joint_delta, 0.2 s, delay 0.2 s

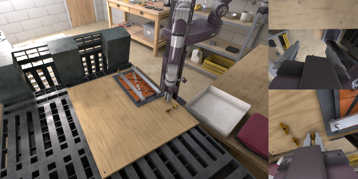R joints 46 56 23 81 -1 20 54, 345 -503 938, 0 0 -100, -99 16 0, 17. L joints 63 29 -12 120 0 43 -63, 217 507 1207, 0 0 -100, 0 -100 0, 94. Torso joints 895. Base. Camera 905 -1067 1672, -66 37 -65, 50 87 -1

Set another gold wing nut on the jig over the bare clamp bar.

R584351533639503479482483 L500499500501500500500500 B500500500
